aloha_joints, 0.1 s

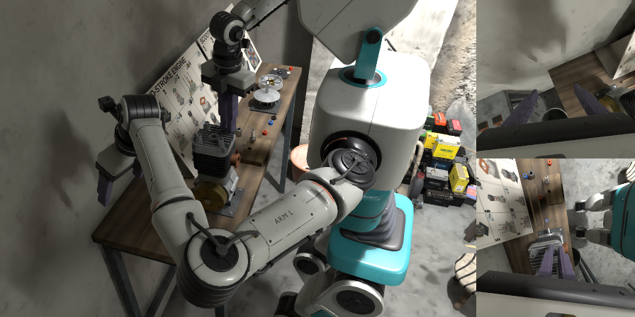R joints 151 -6 -128 92 -21 66 161, 368 43 252, 1 0 -100, -97 22 -1, 12. L joints 107 68 -88 110 -92 83 33, 509 317 230, 42 -7 -91, -18 -98 0, 93. Torso joints 346. Base. Camera 34 773 824, 29 -70 -65, -92 -39 0
[1.859, 1.194, -1.540, 1.925, -1.599, 1.445, 0.567, 0.72, 2.636, -0.107, -2.238, 1.598, -0.367, 1.160, 2.810, 0.09, 0.346, 0.000, 0.000, 0.000]

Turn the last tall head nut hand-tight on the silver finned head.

[1.859, 1.194, -1.540, 1.925, -1.599, 1.445, 0.567, 0.72, 2.631, -0.104, -2.238, 1.598, -0.364, 1.159, 2.807, 0.21, 0.346, 0.000, 0.000, 0.000]
